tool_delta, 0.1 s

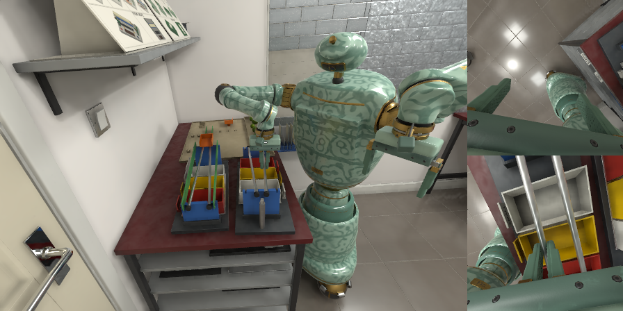R 91 474 730, -1 100 -9, -100 0 8, 9. L 365 343 434, -1 100 0, -60 0 80, 110. Base. Camera 592, -3 50 87, 100 6 0

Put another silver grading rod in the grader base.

R500500500500500500511 L500500500 B500500500
